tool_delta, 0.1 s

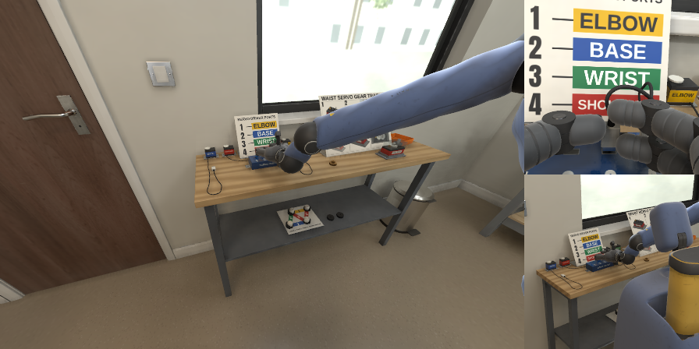R 36 324 731, -20 25 95, 98 0 21, 4, tips 0 -16 159, 15 6 161, -15 15 161. Base. Head -2 32. Camera 397, 0 54 84, 100 0 0

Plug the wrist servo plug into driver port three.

R497500501500500500496t500507496i500495497m500494498 B500500500 E500500
